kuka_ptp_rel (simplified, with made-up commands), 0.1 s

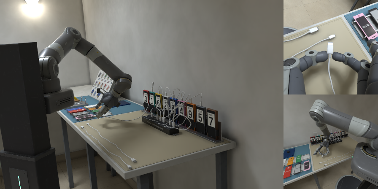R joints -22 66 -47 108 -68 -105 116, 501 42 61, -15 66 -73, 92 37 14, 8, tips 0 -18 158, 30 96 176, 0 13 160, -30 95 176. Torso joints 869. Base. Camera -991 -1081 537, 86 47 -19, 46 -88 -7

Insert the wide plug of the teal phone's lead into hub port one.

PTP_REL {A1 -1.52, A2 -2.61, A3 -2.19, A4 1.02, A5 -1.17, A6 -0.60, A7 1.09}
GRIP(0.0)
